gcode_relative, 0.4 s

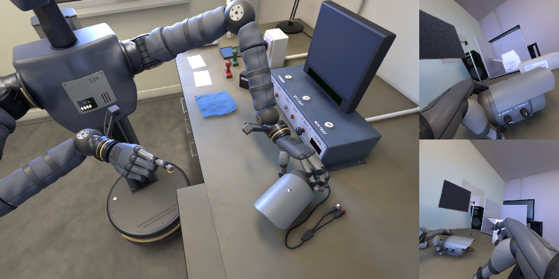R 486 90 162, 51 68 -52, 72 -1 70, 72, tips 15 -12 123, 15 106 124, 6 44 74, -10 40 66, -22 39 59. L 669 390 52, 63 -27 -72, -77 -15 -62, 96, tips 15 12 123, 21 -106 124, 4 -106 126, -13 -107 122, -28 -105 102. Camera 831 40 607, -59 31 -74, 52 85 -6

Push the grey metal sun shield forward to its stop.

T1 G91 G1 X0.0 Y-0.1 Z0.0 A0.0 B0.0 C0.0 S71.8
T2 G91 G1 X-10.1 Y3.6 Z11.0
